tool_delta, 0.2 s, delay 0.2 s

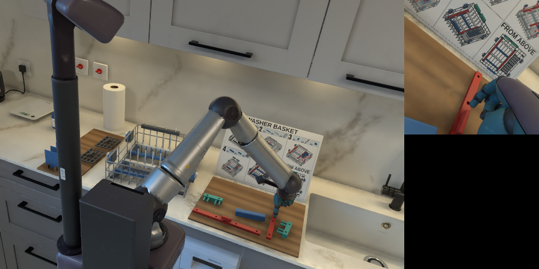R 407 853 1052, 0 100 0, 34 0 94, 31, tips 15 15 124, 15 78 125, 7 44 74, -10 40 66, -21 39 60. Base. Camera 900, 6 47 88, 99 -13 0

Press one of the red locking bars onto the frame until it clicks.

R501500513500500501499t500500500i500499500m500500500r500500500l500500500 B500500500
